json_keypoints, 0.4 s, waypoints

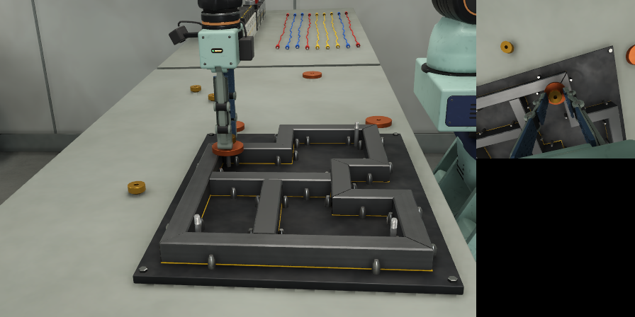R 473 240 927, 0 0 -100, -3 -100 0, 38. Base. Camera 328 1170 1251, 13 -92 -37, -99 -12 -5
{"arm": {"points": [473.2, 239.9, 1047.2, 474.1, 269.3, 927.3, 472.4, 211.0, 927.2]}, "base": [0.0, 0.0, 0.000]}

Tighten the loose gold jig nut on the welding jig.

{"arm": {"points": [473.7, 240.1, 1047.3, 457.9, 264.6, 927.2, 489.5, 215.5, 927.3]}, "base": [0.0, -0.1, 0.000]}
